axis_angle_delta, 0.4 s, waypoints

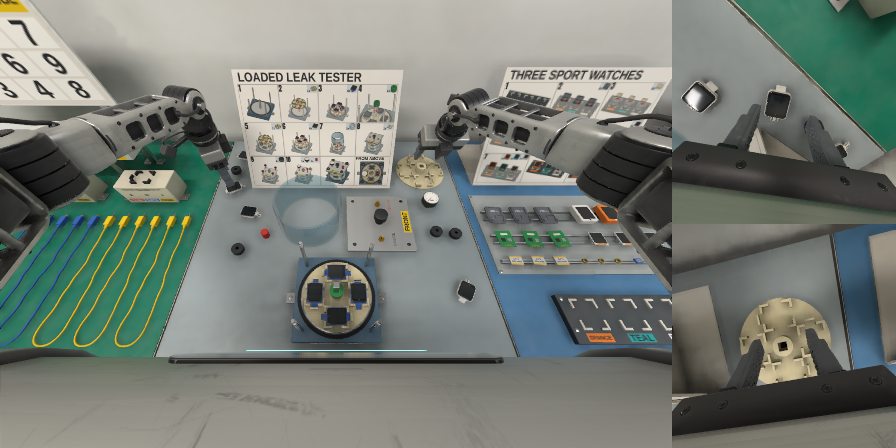R 646 -277 64, 38 1 -93, 2 -100 0, 54. L 573 316 56, 0 0 -100, 88 47 0, 58. Base. Head 0 58. Camera 109 0 528, 53 0 -85, 0 -100 0

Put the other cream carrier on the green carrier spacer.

right position: -0.7 0.6 -1.7; rotation: -0.33 0.13 0.93 0.1
left position: 0.0 0.0 0.0
